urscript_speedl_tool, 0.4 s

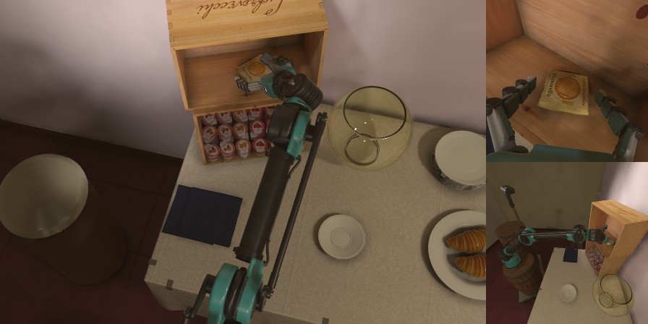R -6 1279 925, -43 57 70, 85 0 53, 112. Camera 2408, -3 89 45, 100 3 0

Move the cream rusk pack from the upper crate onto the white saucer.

speedl(in_tool([0.000, 0.001, 0.000, 0.00, 0.00, 0.00]), a=5)
rq_move(76)
